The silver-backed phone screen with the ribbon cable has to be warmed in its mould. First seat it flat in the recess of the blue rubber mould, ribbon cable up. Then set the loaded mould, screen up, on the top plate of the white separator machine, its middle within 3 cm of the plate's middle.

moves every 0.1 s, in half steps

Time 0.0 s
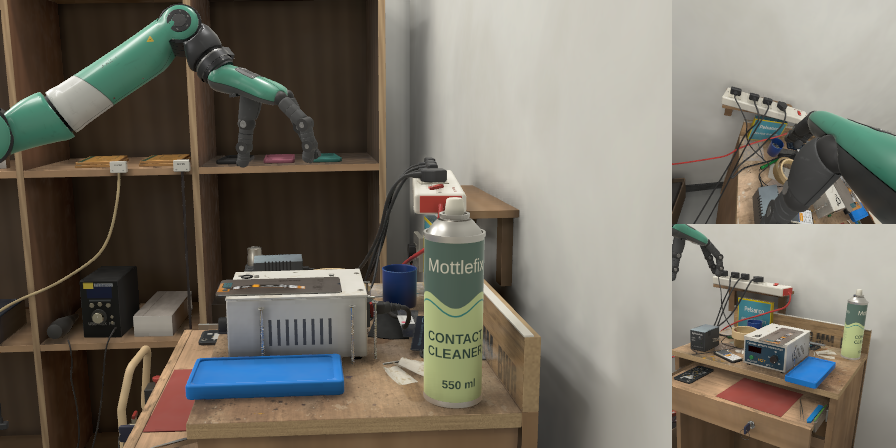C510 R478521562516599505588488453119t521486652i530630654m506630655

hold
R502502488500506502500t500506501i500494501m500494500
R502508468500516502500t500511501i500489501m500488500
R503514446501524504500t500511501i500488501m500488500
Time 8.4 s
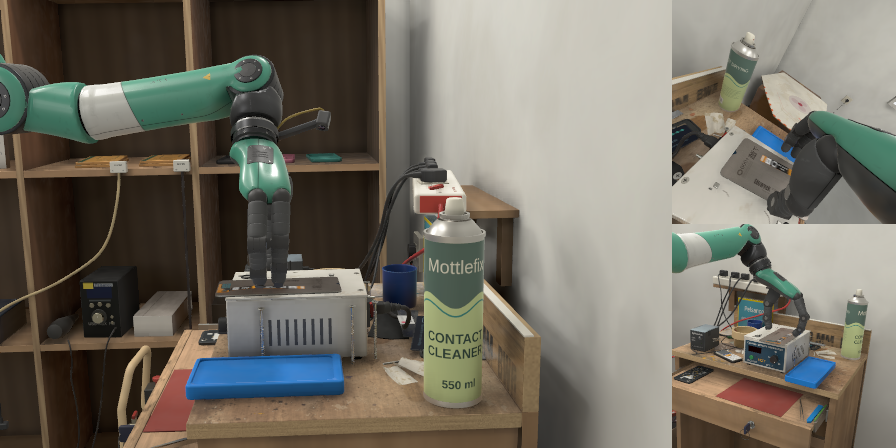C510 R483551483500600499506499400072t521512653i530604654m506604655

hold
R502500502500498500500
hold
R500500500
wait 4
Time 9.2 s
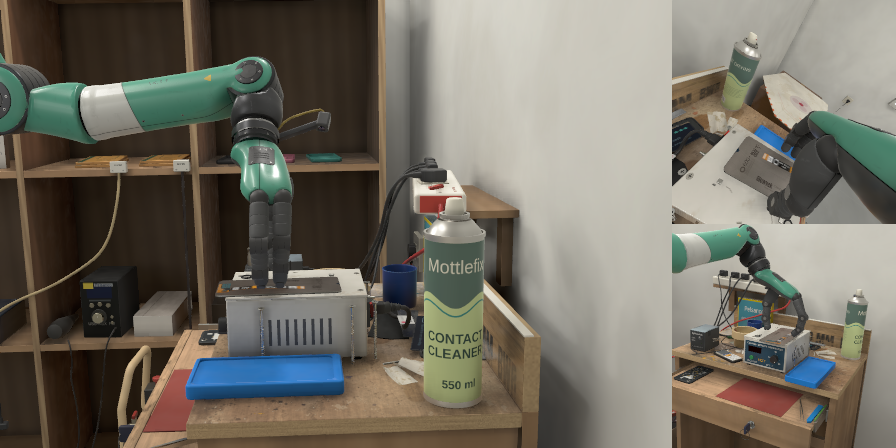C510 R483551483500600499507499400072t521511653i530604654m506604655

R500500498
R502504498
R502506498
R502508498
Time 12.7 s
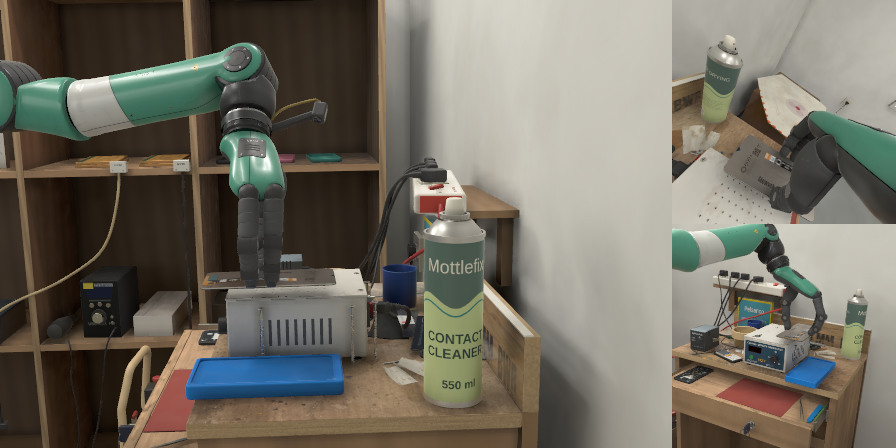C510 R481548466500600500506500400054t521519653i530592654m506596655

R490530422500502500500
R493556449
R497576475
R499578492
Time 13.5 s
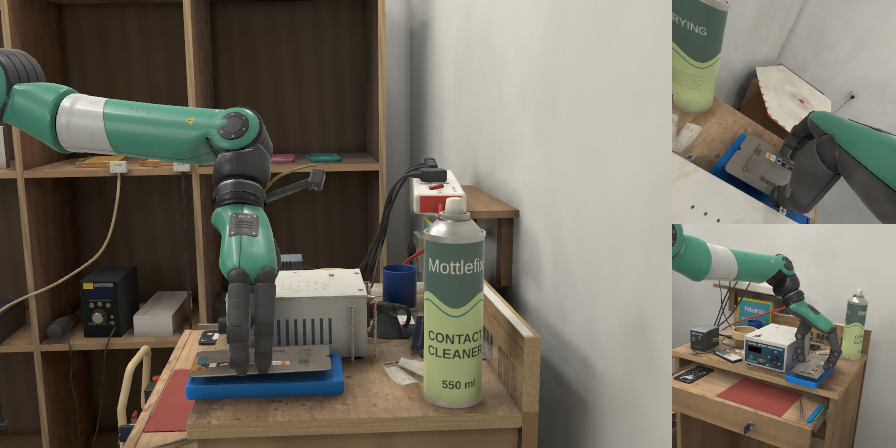C510 R480569454500600501504501400054t520522653i530594654m506598655

R500510512
hold
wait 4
R501508510
R501512508498504502500
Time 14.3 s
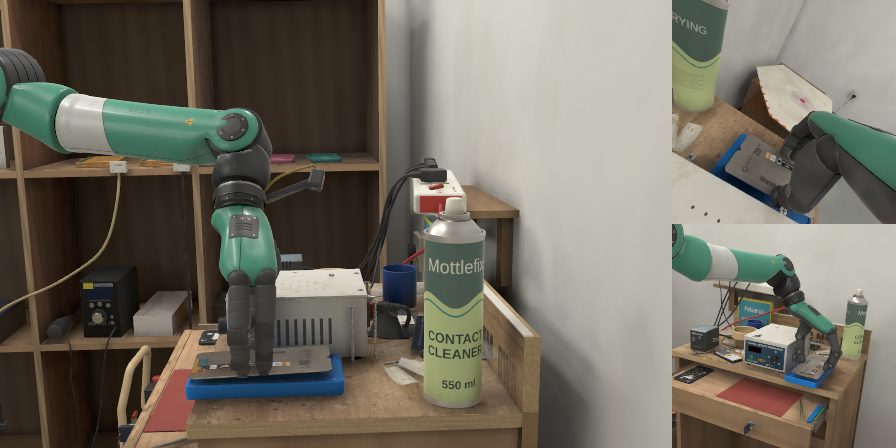C510 R480570454500600501504501400054t520522653i530594654m506598655

R501514506500504500500
R503512506498502500500
R501510508
R501508508
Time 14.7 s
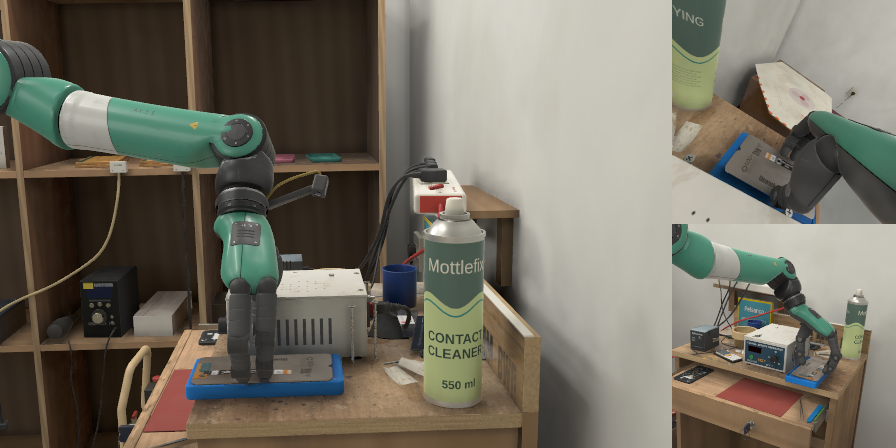C510 R480572454500600502502502400054t521521653i530594654m506598655

R499510508
R499512508
R499514508
hold
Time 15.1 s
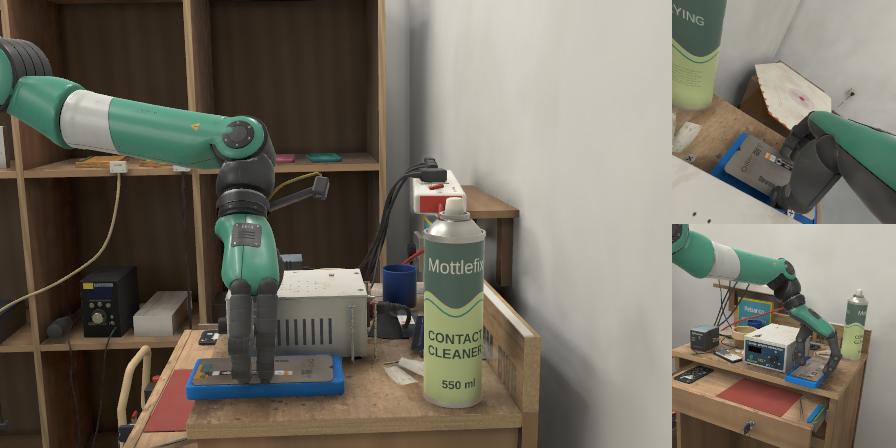C510 R481572454500600501502501400054t521521653i530593654m506597655

R500500500500500500500
hold
hold
hold
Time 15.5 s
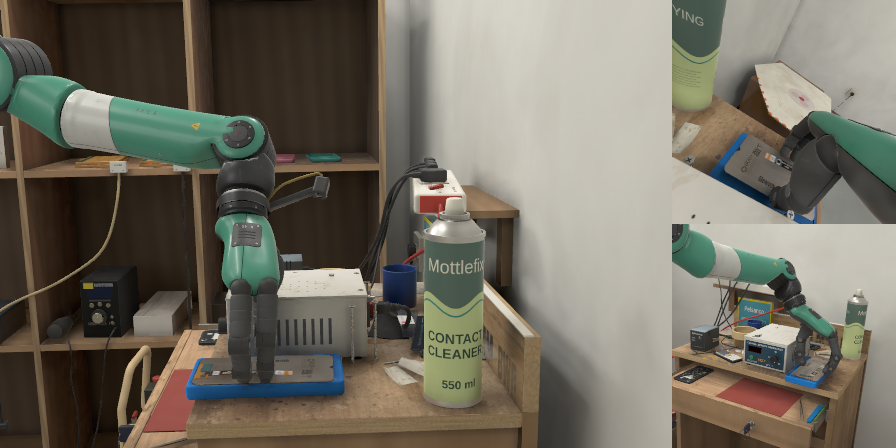C510 R481572454500600501502501400054t521520653i530593654m506596655

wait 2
R500500502
R500496502
R500494502
R499494504500498500500
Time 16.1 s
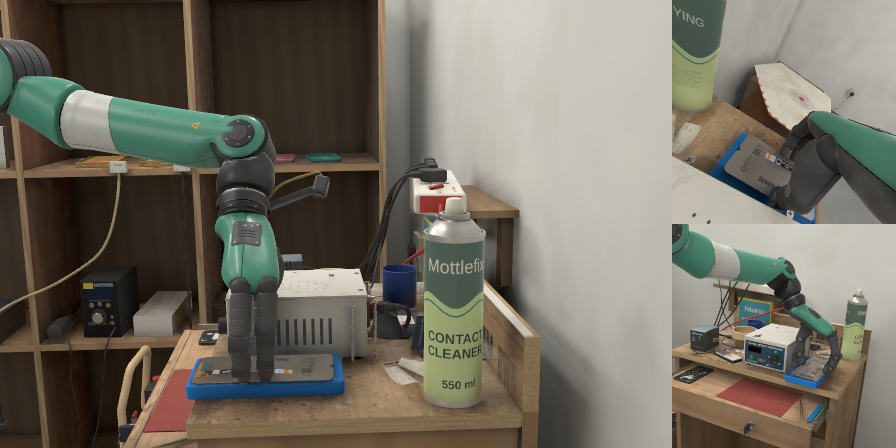C510 R481572454500600501502501400054t521520653i530593654m506596655

R499496506500496500500
R500500500500500500500
hold
hold
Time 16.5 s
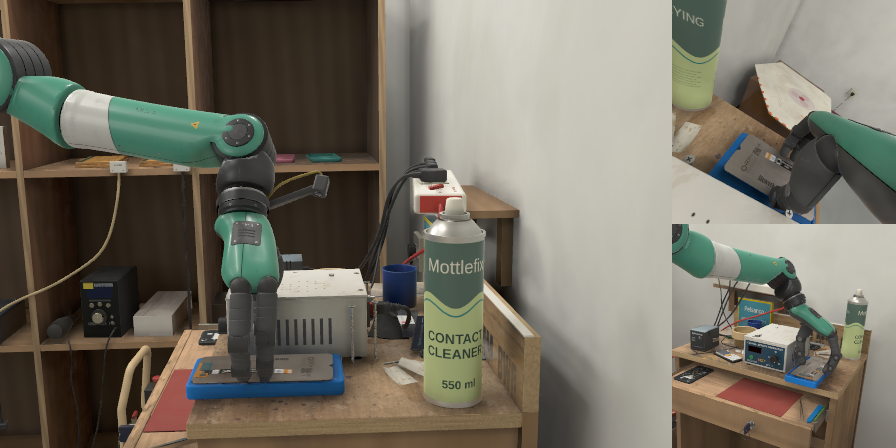C510 R480572454500600502502502400054t522520653i530593654m506596655

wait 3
R500498500
R500496500
R500494500
R500496502500498500500
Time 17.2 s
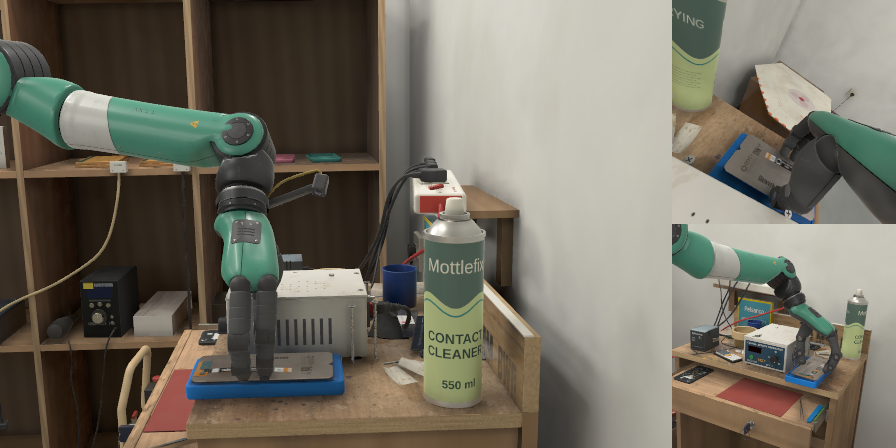C510 R480571454500600501502502400054t522520653i530593654m506596655

R499498506500494500500
R499502506500494500500
R500500502500500500500
hold
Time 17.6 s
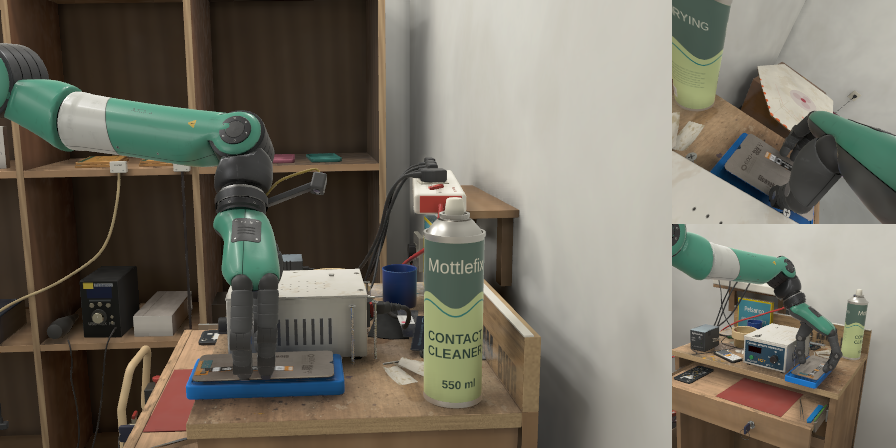C510 R480571454499600502504502400054t522521653i530594654m506597655

hold
hold
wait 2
R499498504502496500500
R497496504508492503500
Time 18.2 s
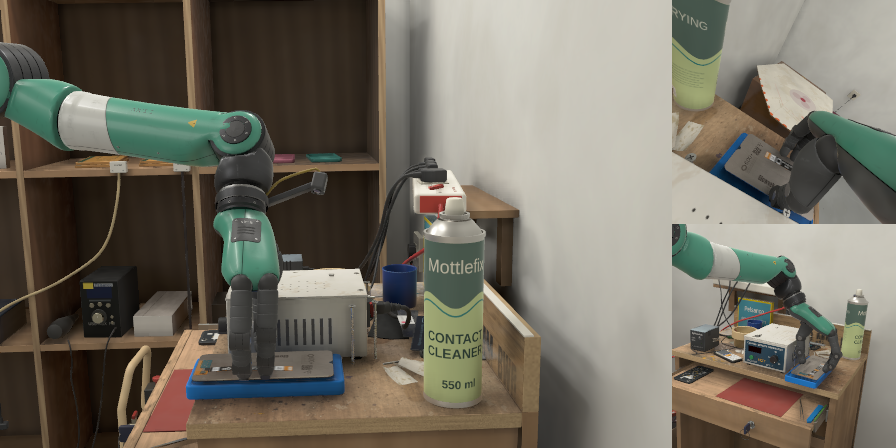C510 R480571454499600503505503400054t522521653i530594654m506597655

R498494502514494504500
R500494502516496502500
R502494502516498500500
R500496502516500500500
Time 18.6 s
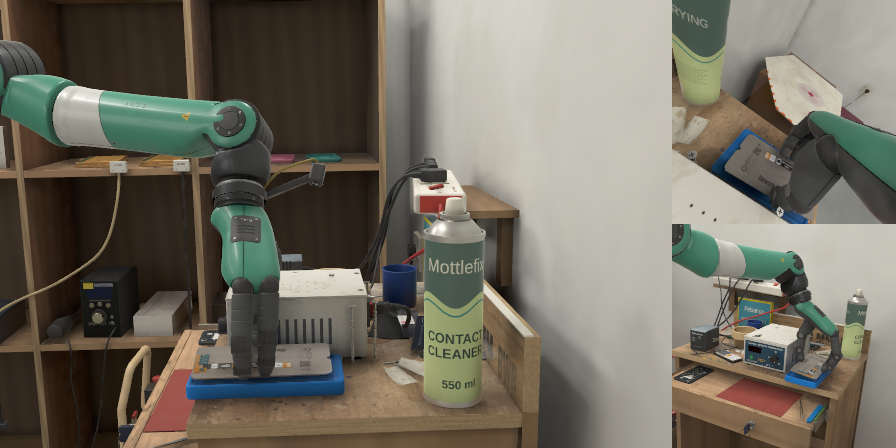C510 R480570455497599514508514401054t521521653i530593654m506597655

R500496502514500500500
R500500502
R500500500500500500500
hold
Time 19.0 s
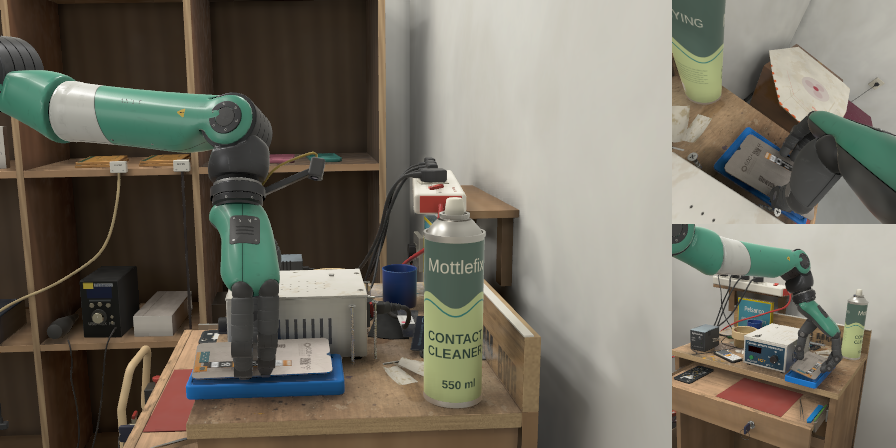C510 R480569455497598520508520402054t521521653i530593654m506597655

hold
hold
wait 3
R502500500500504500500
R504500497500508500500
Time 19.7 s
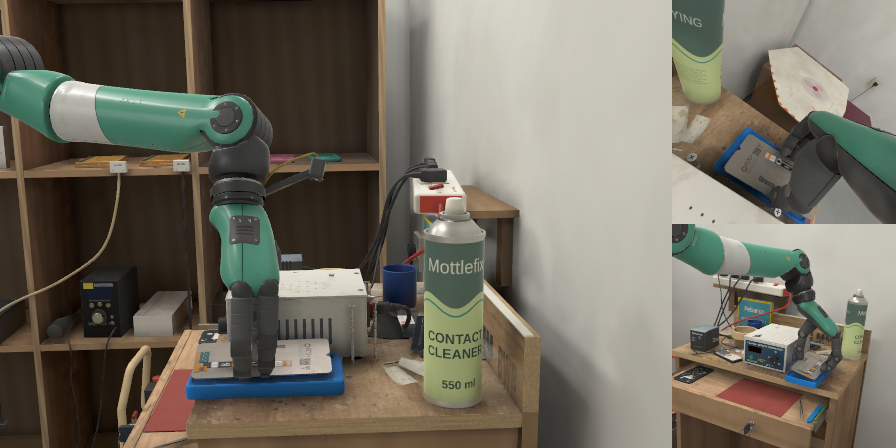C510 R480570455497598520506520402054t521520653i530593654m506597655

R503500496500506500500
R500502498
R500504500
R502504498
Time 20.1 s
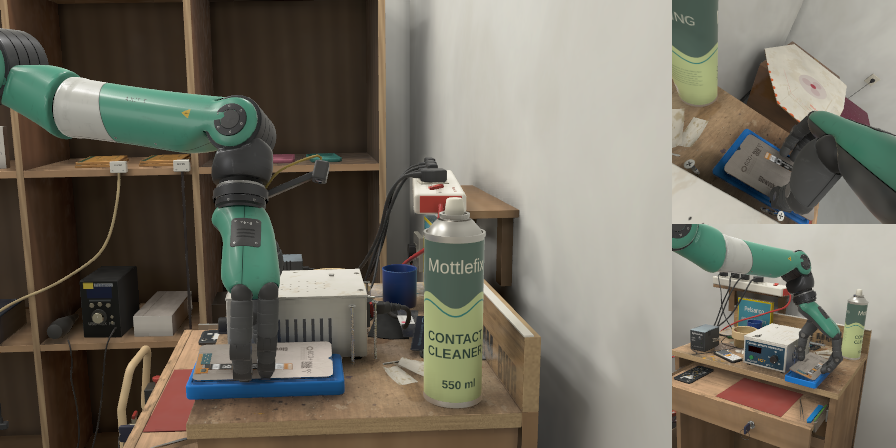C510 R481570455498598520504520402054t521520653i530593654m506596655

R500504500
R498504500
R500500500
R500498500
hold
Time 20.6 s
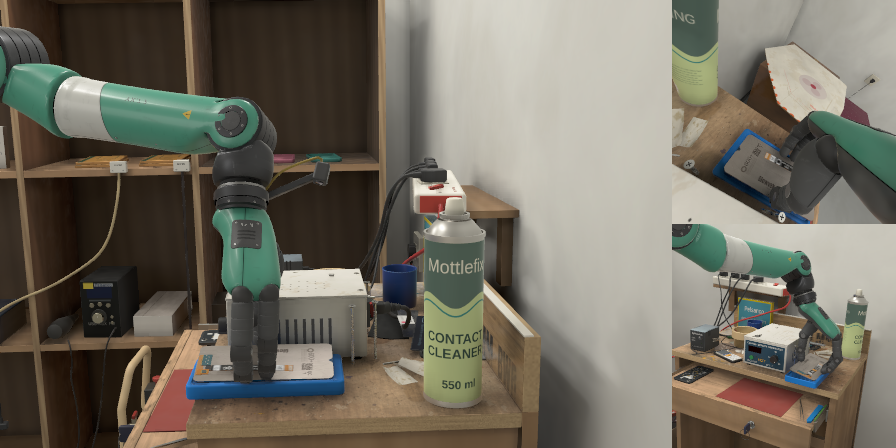C510 R481571455498598520504520402054t521520653i530593654m506596655

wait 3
R500500498
R499502496498500500500
R499502494
R499502492496500499500
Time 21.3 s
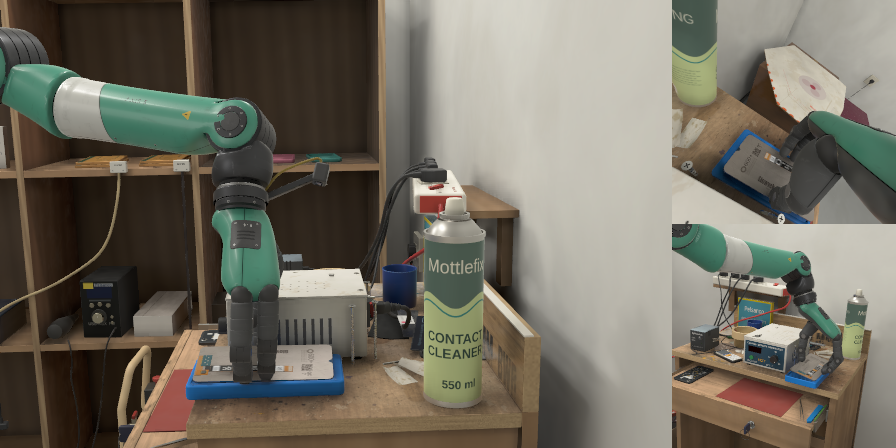C510 R481571454498598519504519402054t521519653i530592654m506595655

R499502490494500501500
R501502492
R500502498498500500500
hold
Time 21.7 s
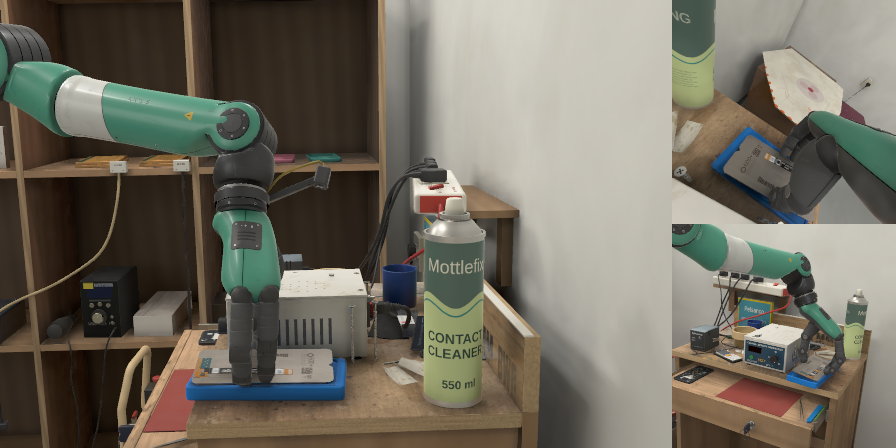C510 R481571452498599516504516401054t521519653i530592654m506595655

hold
R500498500
R498494500
R488494500
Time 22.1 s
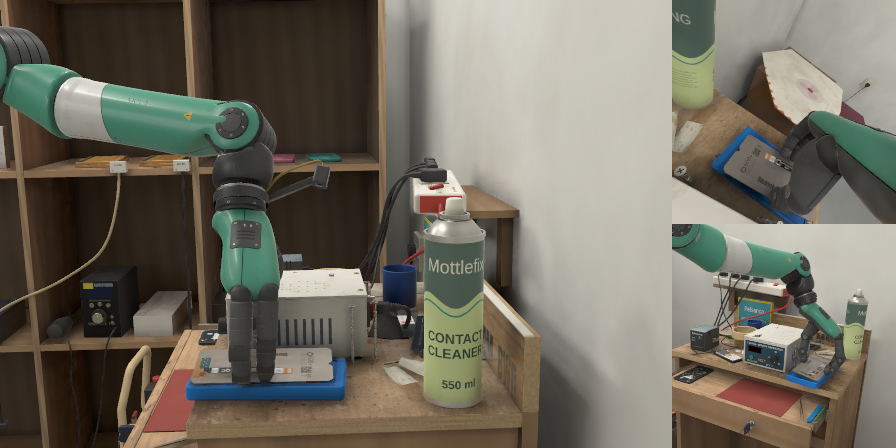C510 R480571452498599515504516401054t521519653i530592654m506595655

R478498501500500502500
R482504502
R496506501
R500504498
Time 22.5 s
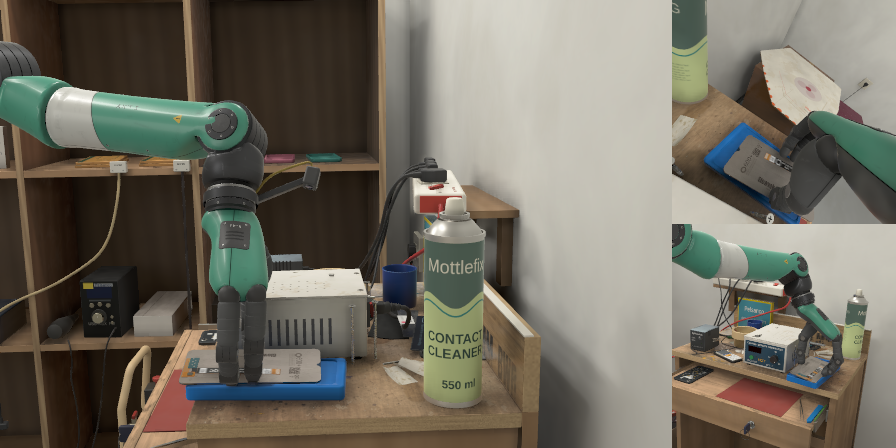C510 R477571453497599515504515401054t521519653i530592654m506595655

R501500494
R502500488
R500502484
R500502482
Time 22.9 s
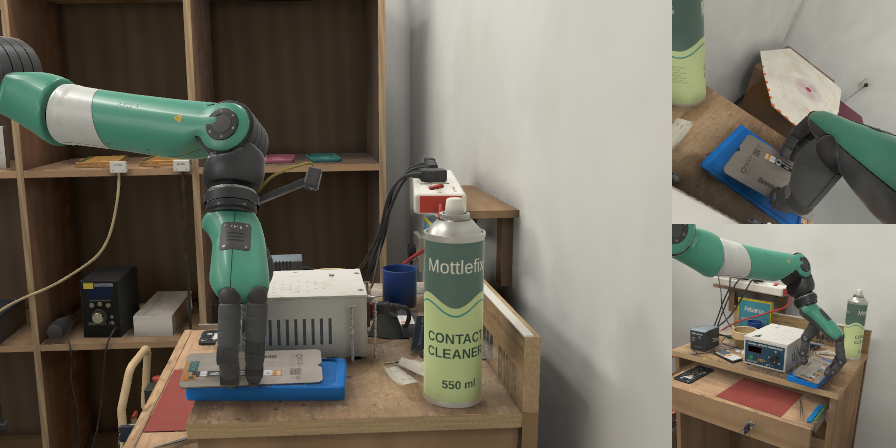C510 R477571451497599515504515401054t521519653i530591654m506595655

R498502482
R500500484
R502500484
R502500486
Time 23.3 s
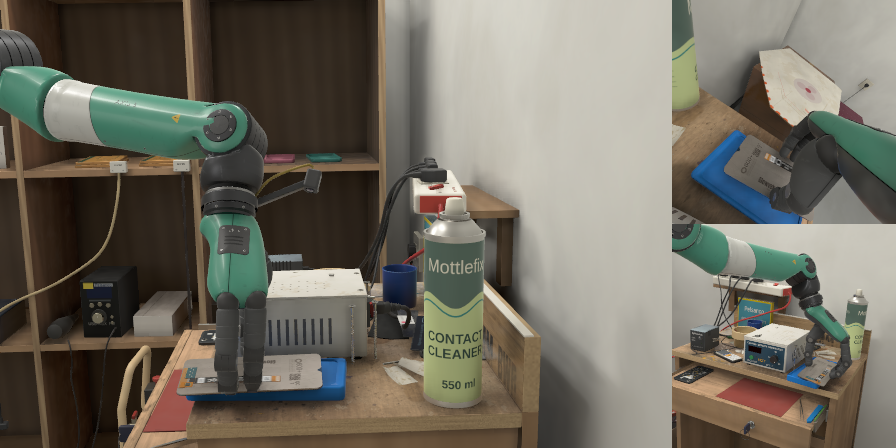C510 R478571447497599515504516401054t521519653i530591654m506596655

R499498490
R501494496
R502490500498500500500
R506492503492500499500
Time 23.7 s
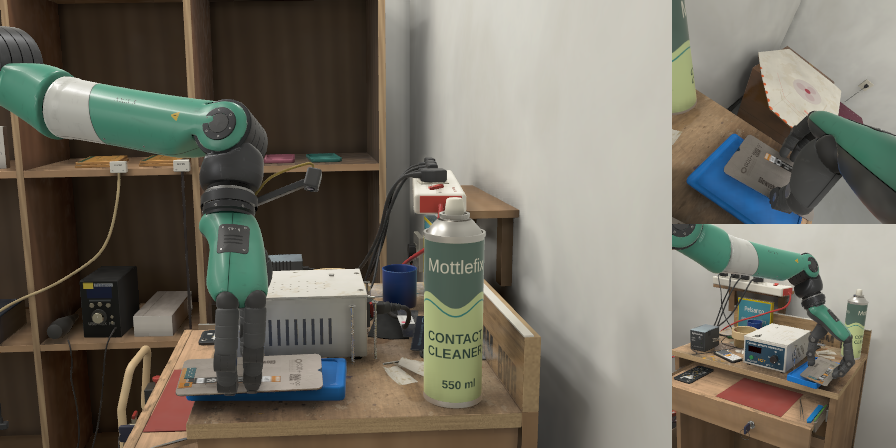C510 R478570445497599515504515401054t521519653i530591654m506596655

R510498503484500498500
R513502506480500497500
R513502506480500495500
R508500501488500496500
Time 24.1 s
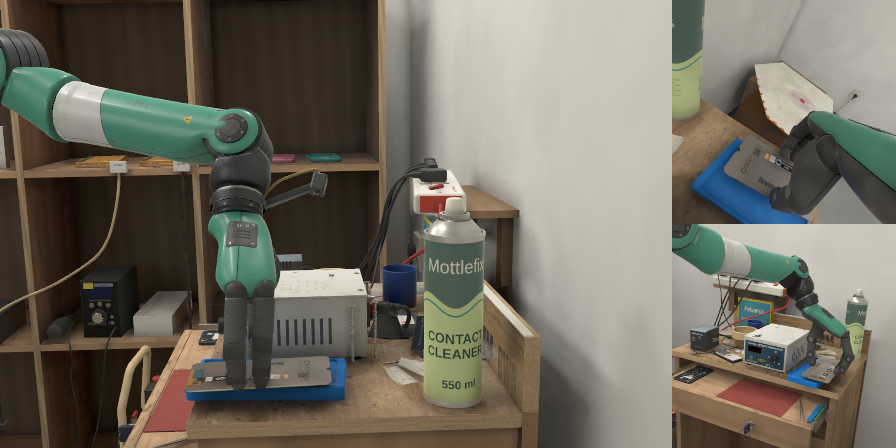C510 R480570446499600502504502400054t521519653i530591654m506596655

hold
hold
hold
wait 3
R499500510500502500500
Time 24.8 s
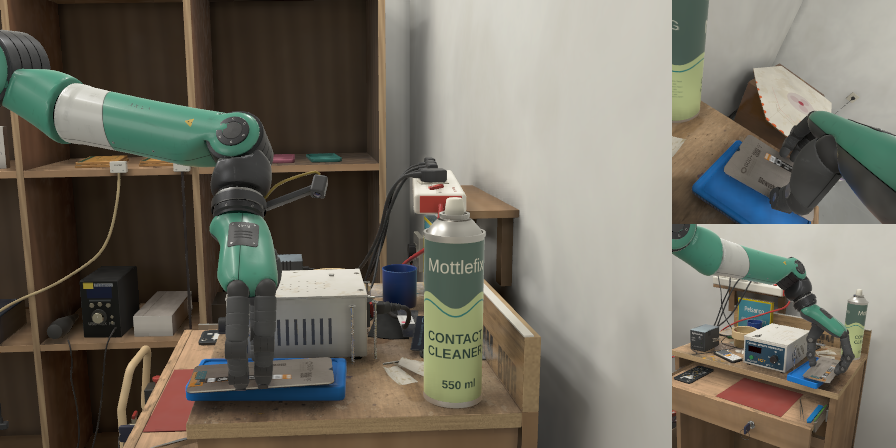C510 R481570446500600500504500400054t521519653i530591654m506596655

R500500518500506500500
R503500527500508500500
R504498529502510500500
R503498525502508500500
